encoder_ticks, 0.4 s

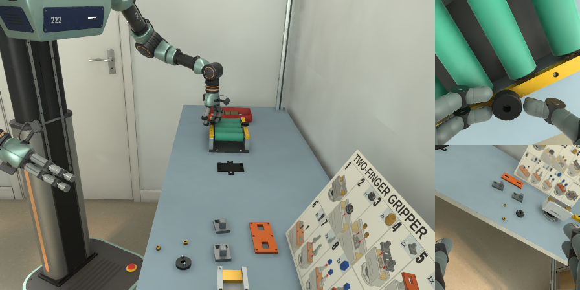R joints -50 67 117 32 1 74, 387 -327 1003, 71 42 -56, 68 -60 41, 126, tips 0 -75 146, 12 74 147, -12 74 147. L joints -12 43 90 43 -78 86, 356 474 876, 0 0 -100, -7 -100 0, 31, tips 0 25 129, 12 -24 130, -12 -23 130. Torso joints 884. Base. Camera 989 -798 1406, -39 83 -41, 90 44 3
1481,2815,3379,2412,2056,2895,126,0,-75,146,12,74,147,-12,74,147,1909,2535,3075,2536,1164,3030,31,0,25,129,12,-24,130,-12,-23,130,884,0,0,2048

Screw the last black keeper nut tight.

1481,2815,3379,2416,2056,2891,126,0,-75,146,12,74,147,-12,74,147,1910,2534,3075,2532,1162,3617,31,0,25,129,12,-23,130,-12,-23,130,884,0,0,2048
